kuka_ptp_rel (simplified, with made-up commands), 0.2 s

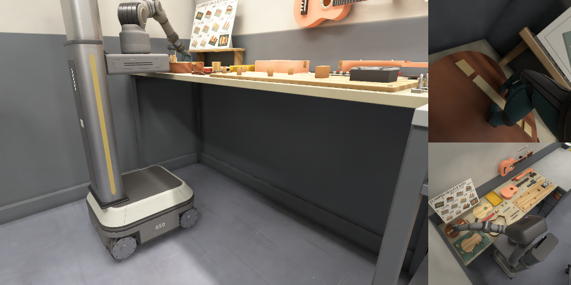R joints -45 66 -5 53 -38 36 70, 575 375 816, 5 0 -100, 100 1 5, 17, tips 14 19 91, 14 60 91, 5 36 62. Torso joints 528. Base. Camera -416 -1181 877, 58 75 -32, 79 -62 -1

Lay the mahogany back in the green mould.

PTP_REL {A1 -0.01, A2 0.21, A3 0.01, A4 -0.26, A5 0.04, A6 0.08, A7 -0.04}
GRIP(16.8)
